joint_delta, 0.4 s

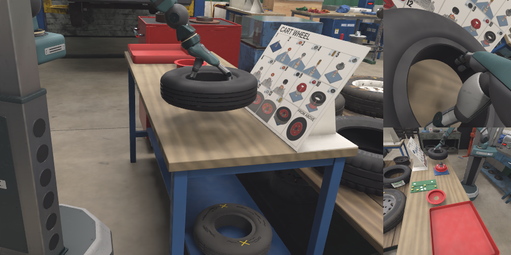R joints 84 42 97 8 0, 136 -612 935, -1 7 -100, 10 -99 -7, 96, tips 12 -8 122, 21 129 108, 5 124 113. Torso joints 684. Base. Camera -991 -846 1261, 90 22 -39, 25 -97 5

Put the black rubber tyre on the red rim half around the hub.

R422413547549500500t514450455i503515485m498532472 B500500500
